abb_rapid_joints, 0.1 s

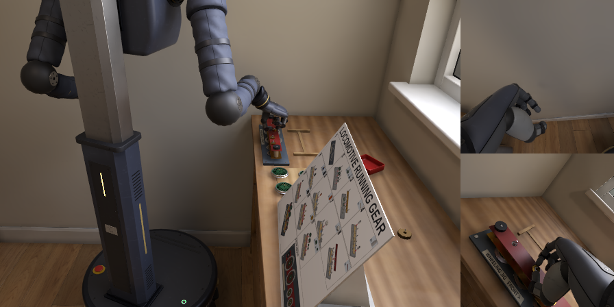R joints -29 22 0 116 -18 -66 67, 332 -375 811, 4 -3 -100, 67 -74 5, 5, tips 18 32 107, 18 59 109, 7 44 64, -10 43 57, -22 41 52. L joints -46 -8 11 114 -27 -39 50, 203 317 749, 0 0 -100, -70 -72 0, 10, tips 15 -29 124, 15 -64 126, 6 -44 74, -10 -40 66, -22 -39 59. Torso joints 823. Base. Camera -894 -719 1418, 80 34 -49, 40 -92 1
T_ROB_R: MoveAbsJ [-29.0,21.6,-0.4,115.8,-17.5,-65.6,66.9], vmax, fine, tool0;
T_ROB_R: g_MoveTo 4.6;
T_ROB_R: Set_thumb [17.7,32.2,106.8];
T_ROB_R: Set_index [18.3,59.2,108.7];
T_ROB_R: Set_middle [6.6,44.4,64.4];
T_ROB_R: Set_ring [-10.2,42.5,57.3];
T_ROB_R: Set_little [-21.8,41.0,52.1];
T_ROB_L: MoveAbsJ [-45.6,-8.1,11.1,113.9,-26.9,-39.0,49.7], vmax, fine, tool0;
T_ROB_L: g_MoveTo 10.0;
T_ROB_L: Set_thumb [14.8,-29.0,124.1];
T_ROB_L: Set_index [15.0,-64.2,125.6];
T_ROB_L: Set_middle [6.0,-43.7,74.5];
T_ROB_L: Set_ring [-10.0,-40.3,66.0];
T_ROB_L: Set_little [-21.6,-38.8,59.5];
Set_torso [822.7];
Set_base [0.0,0.0,0.0];

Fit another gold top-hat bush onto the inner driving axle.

T_ROB_R: MoveAbsJ [-28.9,21.6,-0.5,115.8,-17.5,-65.6,66.9], vmax, fine, tool0;
T_ROB_R: g_MoveTo 0.0;
T_ROB_R: Set_thumb [17.7,33.8,105.4];
T_ROB_R: Set_index [19.4,52.7,105.6];
T_ROB_R: Set_middle [6.6,44.5,64.9];
T_ROB_R: Set_ring [-10.3,42.2,57.5];
T_ROB_R: Set_little [-20.8,41.3,52.1];
T_ROB_L: MoveAbsJ [-45.6,-8.1,11.1,113.9,-26.9,-39.1,49.6], vmax, fine, tool0;
T_ROB_L: Set_thumb [14.8,-28.5,124.2];
T_ROB_L: Set_index [15.2,-63.9,124.7];
T_ROB_L: Set_middle [5.9,-43.7,73.7];
T_ROB_L: Set_ring [-10.0,-40.3,66.1];
T_ROB_L: Set_little [-21.3,-39.1,59.0];
